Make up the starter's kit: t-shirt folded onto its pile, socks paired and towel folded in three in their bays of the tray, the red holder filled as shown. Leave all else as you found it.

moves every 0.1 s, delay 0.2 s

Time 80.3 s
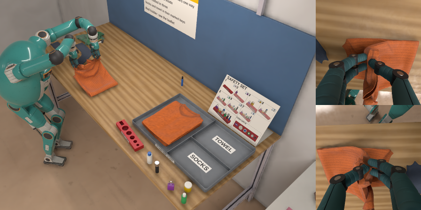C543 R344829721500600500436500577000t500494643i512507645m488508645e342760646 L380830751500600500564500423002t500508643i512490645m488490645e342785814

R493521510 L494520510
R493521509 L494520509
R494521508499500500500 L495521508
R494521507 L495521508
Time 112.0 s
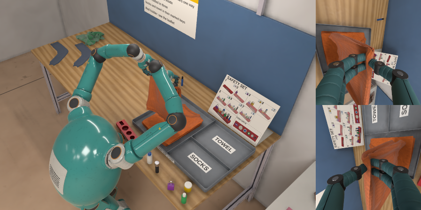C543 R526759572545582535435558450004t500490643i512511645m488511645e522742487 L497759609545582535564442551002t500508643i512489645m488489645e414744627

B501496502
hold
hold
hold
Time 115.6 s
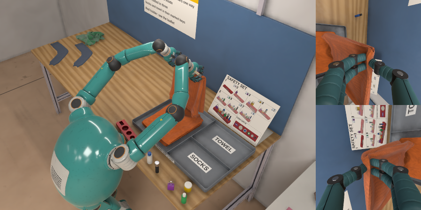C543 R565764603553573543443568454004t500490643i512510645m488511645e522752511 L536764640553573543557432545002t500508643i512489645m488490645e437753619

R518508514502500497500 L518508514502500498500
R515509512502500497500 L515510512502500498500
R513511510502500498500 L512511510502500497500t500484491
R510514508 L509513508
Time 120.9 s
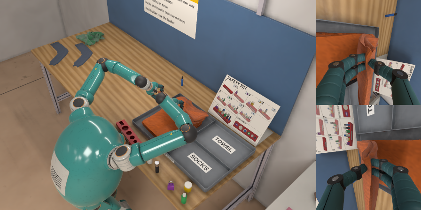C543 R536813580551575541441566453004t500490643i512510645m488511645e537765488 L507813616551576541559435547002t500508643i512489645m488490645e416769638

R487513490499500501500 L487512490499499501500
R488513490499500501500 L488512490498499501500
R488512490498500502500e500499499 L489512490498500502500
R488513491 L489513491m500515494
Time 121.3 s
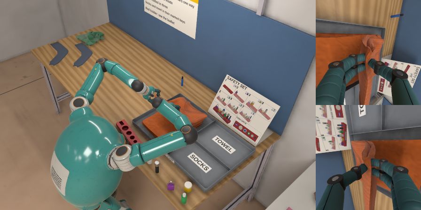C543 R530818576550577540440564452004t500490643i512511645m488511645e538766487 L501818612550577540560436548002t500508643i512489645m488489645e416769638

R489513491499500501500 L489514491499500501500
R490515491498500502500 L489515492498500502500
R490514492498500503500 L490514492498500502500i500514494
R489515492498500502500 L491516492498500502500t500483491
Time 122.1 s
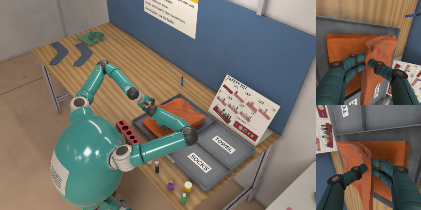C543 R521831568546581536437558449004t500490643i512511645m488511645e539770488 L491831604545581536564442551002t500508643i512489645m488490646e416774640

R492517494498500503500 L492518494498500503500e503506500
R493517494498499502500 L493518494e503507501
R493518494498500502500e501507503 L494517494498500502500e503508500
R493518495499500502500e500507504 L494518495498500502500e502509501
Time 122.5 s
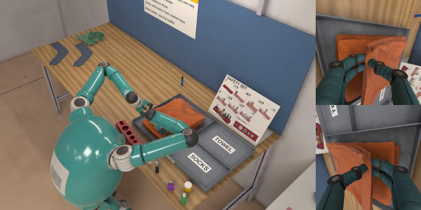C543 R517839565543584534434554448004t500490643i512511645m488511645e540774489 L488839602542584534565446552002t500508643i512489645m488490646e417778640

R494517496499500502500 L494517496499500502500
R495517496498500502500 L495516496499500502500
R497511497 L497511497499500501500
R498508498 L498508499499500501500
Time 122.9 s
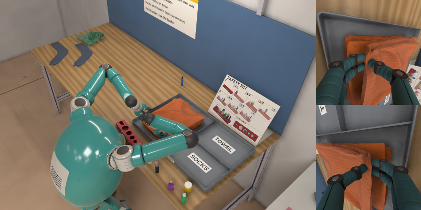C543 R514847563540586532433551447004t500490643i512511645m488511645e540778491 L485847599540586532567449554001t500508643i512489645m488490646e418782640

L499504499
hold
R500500500500500501500 L499500500
hold
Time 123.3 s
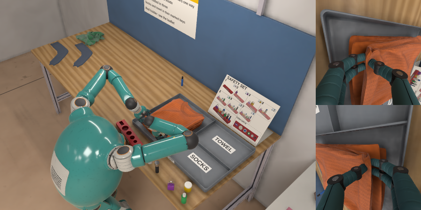C543 R513851562539586531433550446004t500490643i512511645m488511645e540781492 L484850598539587531568450554002t500508643i512489645m488490646e419784640

hold
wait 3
R500501499t500514493i500488495m500487494 L500502500t500485492i500514494
R500503499t500513494i500489496m500488495 L500504500t500492496i500508497m500508496
R499505499t500508497i500493498m500492497 L499505500t500503501i500501500m500500499
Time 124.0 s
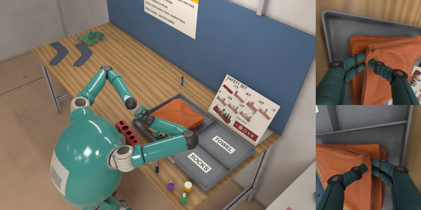C543 R513851562539587531432550446004t500490643i512511645m488511645e540781491 L484851598539587531568450554002t500508643i512489645m488490646e419784640

R499505500t500499501i500501500m500500499 L499504499t500510502i500495501m500494501
Rt500493503i500505501m500505501 Lt500511502i500494501m500493501
Rt500492502i500506501m500506501 L500501500t500510502i500493501m500493501
R500500499t500492502m500505501 Lt500505501i500497500m500497500
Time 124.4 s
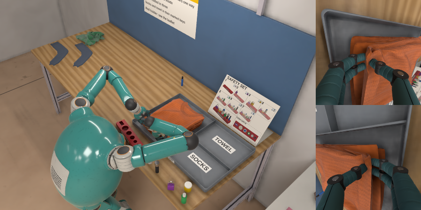C543 R513852562539587531432550446005t500490643i512512646m488512646e540782492 L484852598539587531568450554007t500511644i512488646m488488646e419786640

Lt500501500
R500500500t500499500i500501500m500501500 Lt500498500i500501500m500501500
Rt500498500i500502500m500502500 Lt500501500i500498500m500498500
Ri500502500 Lt500501500
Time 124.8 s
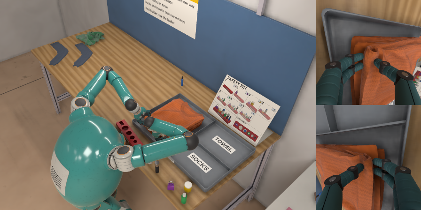C543 R513853562539587531432550446019t500481646i512517647m488518647e540782491 L484853598539587531568450554020t500519646i512482647m488482646e419786640

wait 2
Rt500497500i500503500m500503500 Lt500503500i500497500m500497500
hold
L500500499
hold
Rt500497500i500503500m500503500 Lt500503500i500497500m500497500
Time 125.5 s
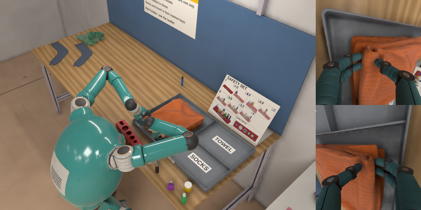C543 R513853562539587531432550446027t500477646i512521647m488521647e540782492 L484853598539587531568450554027t500522646i512478647m488478647e419786640

R499500499 L499500500
hold
hold
Rt500497500i500503500m500503500 L500500500t500503500i500497500m500497500
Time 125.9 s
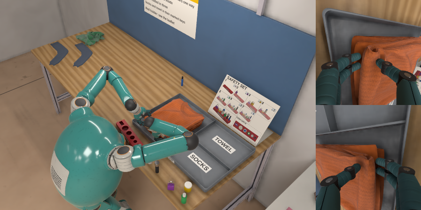C543 R513853562539587531432550446032t500474646i512524647m488524647e540782492 L483853598539587531568450554032t500525646i512476647m488476647e419786640

hold
R498500498499500501500t500497500i500504500m500503500 L498499498499500501500t500504500i500496500m500496500
R492497493497500503500t500497500i500504500m500504500 L492497493497500503500t500504500i500496500m500496500
R486494489496500505500t500497500 L487495489496500505500t500504500
R486491490495500506500t500497500i500503500m500504500e499489498 L487492490495500506500t500503500i500497500m500497500
R490489493495500506500t500497500i500503500 L491489492495500506500t500503500i500497500m500497500
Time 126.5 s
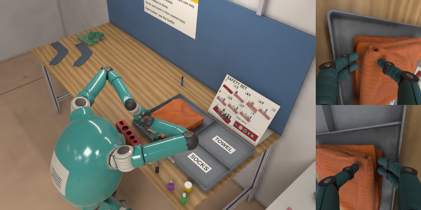C543 R511852560537588529431547445040t500471646i512528647m488528647e540782491 L482852597537588529569453555041t500529646i512472647m488472647e419785640

R495483497496500506500m500502500 L494483495495500506500
R498478498496500505500t500498500i500503500m500502500 L497478497496500505500t500502500i500498500m500498500e496482499
R499475499496500505500 L499475499496500505500
R500476500496500505500 L500476501496500505500
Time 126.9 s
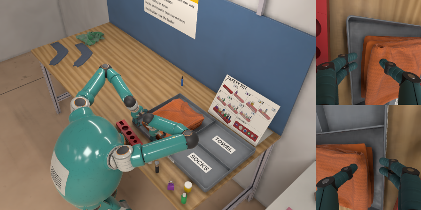C543 R506847557529593523427537442047t500467646i512531647m488531647e540777490 L477847593529593523573463558048t500533646i512468647m488468647e418781640

R502476502496500505500 L502477502496500505500
R503477503496500505500 L503478502496500505500
R505478504496500505500e497489498 L505478503496500505500
R506479505496500505500e497489499 L506479505496500505500
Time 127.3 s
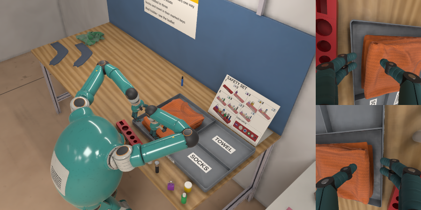C543 R506836556522596518425528440049t500466646i512533647m488532647e539771487 L477836593522596517575472560049t500534646i512467647m488467647e416774640

R507481506496500505500e497493502 L507480506496500505500
R507483507497500504500e498495502 L507483506496500505500
R506487505498500503500e498494501 L506487505498500503500
R504492503498500502500e499499503 L504492503499500502500
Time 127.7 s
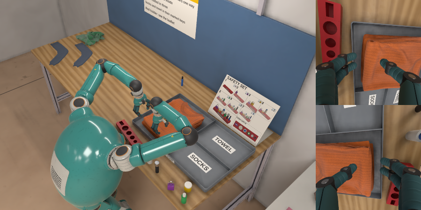C543 R508827558514598511423518439049t500466646i512533647m488533647e538767487 L479827595514598511577482561049t500534646i512467647m488467647e415771639

R503496502e500501502 L502495502499500501500
R501498501e499498501 L501498501
hold
hold
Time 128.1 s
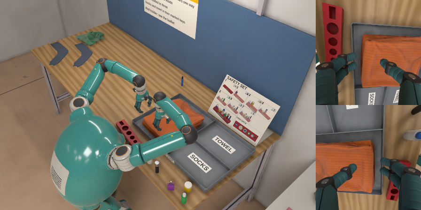C543 R510823560511599509422514438049t500466646i512533647m488533647e538766487 L481823596511599509578486562049t500534646i512467647m488467647e416769638

hold
hold
B500502500
B499503500
B499504500
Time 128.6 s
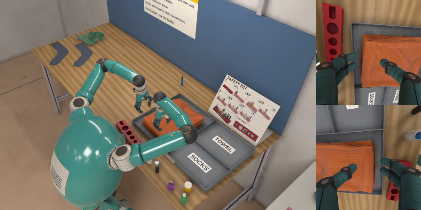C543 R510823560511599509423514438049t500466646i512533647m488533647e537766487 L481823596511599508577486562049t500534646i512467647m488467647e416769638

B499505499
B499506499
B499506499
B499507499
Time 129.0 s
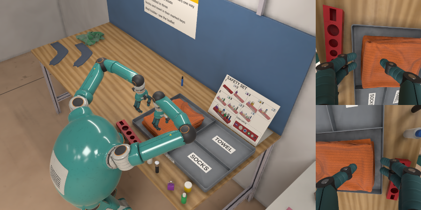C543 R509823561511599509422514439049t500466646i512533647m488533647e536766488 L480823597511599508578486562049t500534646i512467647m488467647e415769639

B499509499
B499510499
B498511499
B498512499
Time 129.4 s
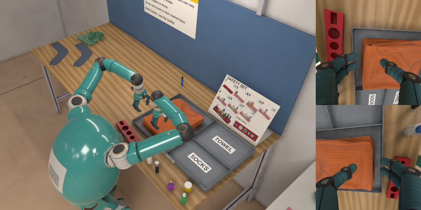C543 R506823563511599509422514439049t500466646i512533647m488533647e534766490 L477823599511599508578486561049t500534646i512467647m488467647e413769642

B498513499
B498514499
B497515499
B497516498
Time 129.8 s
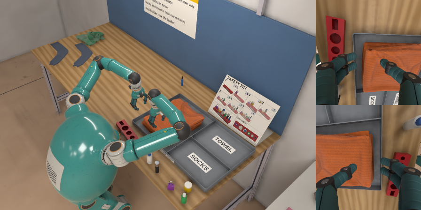C543 R502823566511599509422514439049t500466646i512533647m488533647e530766494 L474823603511599508578486561049t500534646i512467647m488467647e409769645

B497517498
B497518498
B497518498
B497519498
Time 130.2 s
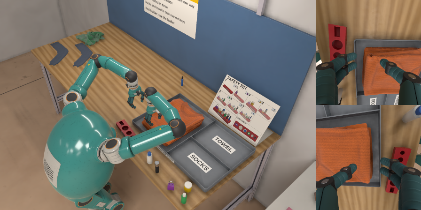C543 R497823571511599509422514439049t500466646i512533647m488533647e524766498 L468823608511599508578486561049t500534646i512467647m488467647e405769650

B497521498
B497522498
B497522498
B496523498
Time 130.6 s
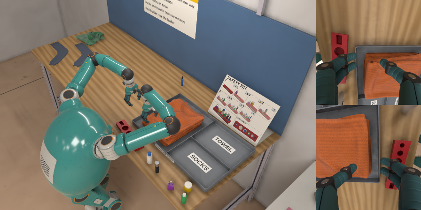C543 R491823576511599509421514440049t500466646i512533647m488533647e518766503 L463823613511599508579486560049t500534646i512467647m488467647e399769656

B496524498
B496525498
B496526497
B496527497
